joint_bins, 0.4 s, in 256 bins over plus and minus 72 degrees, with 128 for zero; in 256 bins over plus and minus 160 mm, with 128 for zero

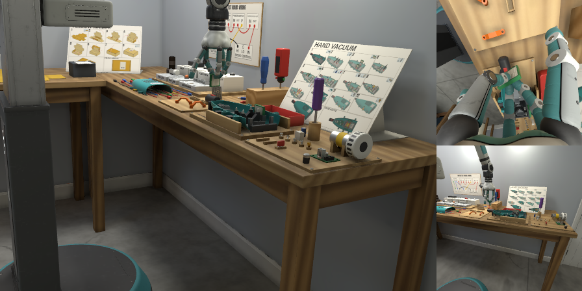R joints 14 37 115 0 28 54, 520 -109 991, 0 0 -100, 39 -92 0, 5, tips 0 -10 146, 92 -29 144, 7 9 146, -6 9 147, -90 -29 145. Torso joints 856. Base. Camera -226 -1512 1179, 46 84 -27, 88 -47 4

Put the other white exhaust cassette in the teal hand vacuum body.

142 128 126 128 129 173 0 128 128 128 128 128 128 128 128 128 128 128 128 128 128 128 128 128 128 128
